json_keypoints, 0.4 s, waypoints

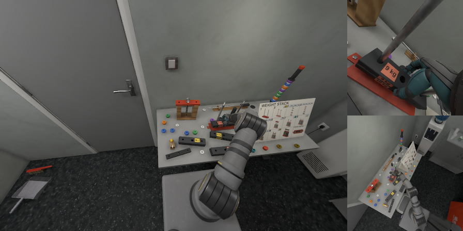R 541 -324 54, 2 0 -100, 99 -11 2, 47, tips 12 10 104, 18 68 106, 4 72 105. Base. Camera 18 149 790, 66 -8 -75, -12 -99 0
{"arm": {"points": [539.2, -323.7, 174.4, 507.7, -320.1, 53.9, 574.5, -327.2, 55.0], "thumb": [11.6, 10.3, 104.4], "index": [17.8, 68.5, 105.7], "middle": [3.7, 71.7, 105.3]}, "base": [0.0, 0.0, 0.000]}

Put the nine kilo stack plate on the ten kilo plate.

{"arm": {"points": [512.8, -314.7, 238.7, 469.6, -306.7, 118.0, 560.0, -323.1, 119.5], "thumb": [12.5, -3.4, 104.4], "index": [17.9, 82.8, 104.9], "middle": [3.7, 86.0, 105.3]}}
